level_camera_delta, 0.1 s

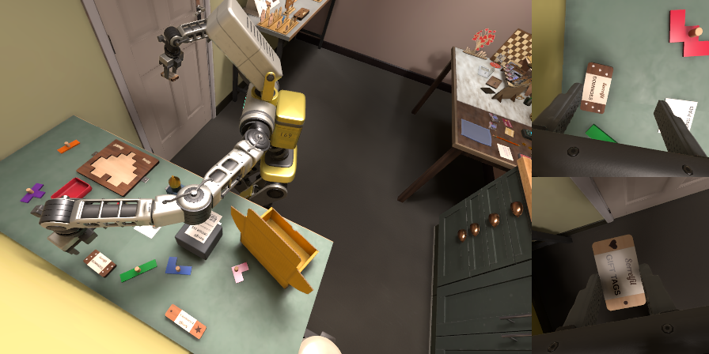R -389 736 1122, -27 95 15, 49 0 87, 44. L -434 747 270, -18 98 11, 51 0 86, 84. Base. Camera 875, 10 81 58, 99 -12 0

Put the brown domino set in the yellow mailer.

R500500500500500500495 L499516492500500500500 B500500500
